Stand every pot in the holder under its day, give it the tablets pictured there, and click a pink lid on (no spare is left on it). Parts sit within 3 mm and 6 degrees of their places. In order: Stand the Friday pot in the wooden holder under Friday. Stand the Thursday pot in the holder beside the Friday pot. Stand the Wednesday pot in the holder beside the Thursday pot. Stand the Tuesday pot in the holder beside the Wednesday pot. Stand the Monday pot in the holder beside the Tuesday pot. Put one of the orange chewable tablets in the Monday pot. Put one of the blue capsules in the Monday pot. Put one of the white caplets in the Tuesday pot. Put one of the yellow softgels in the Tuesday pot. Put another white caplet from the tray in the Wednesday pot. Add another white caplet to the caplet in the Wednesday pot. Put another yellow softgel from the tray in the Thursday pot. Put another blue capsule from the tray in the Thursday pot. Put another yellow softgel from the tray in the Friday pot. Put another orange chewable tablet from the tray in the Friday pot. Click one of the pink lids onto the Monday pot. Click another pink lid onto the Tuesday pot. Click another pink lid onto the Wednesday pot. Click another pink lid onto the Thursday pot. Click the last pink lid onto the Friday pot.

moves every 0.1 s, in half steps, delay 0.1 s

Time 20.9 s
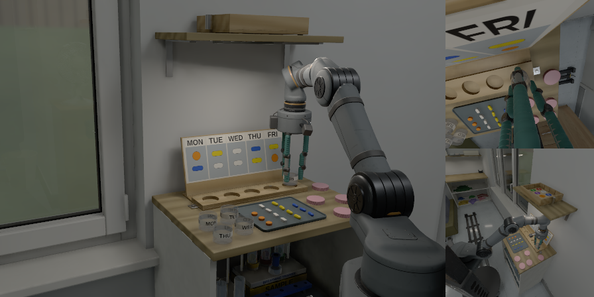C514 R558600566500600501552499586043e571526508

R500512500
hold
hold
R500500500498500501512
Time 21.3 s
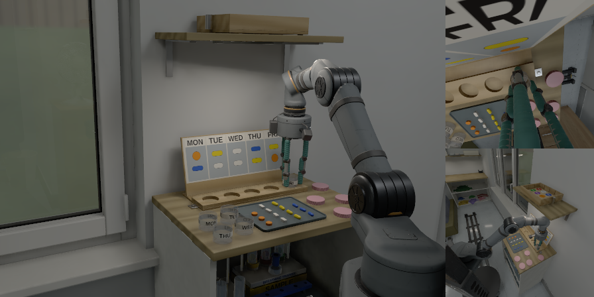C514 R558603566500600501552499585043e572526508

hold
hold
hold
hold
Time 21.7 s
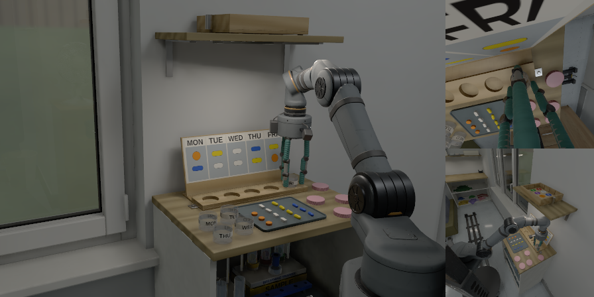C514 R558603566500600500552500585055e572526508

hold
R500480500
R499460498
R495456491
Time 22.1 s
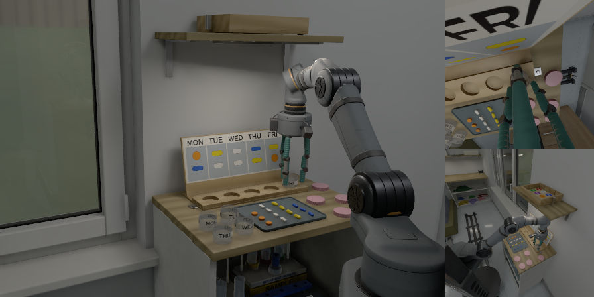C514 R558600566500600500552500586056e572526508

R489466481
R473480457
R458492430e497458442
R450498411
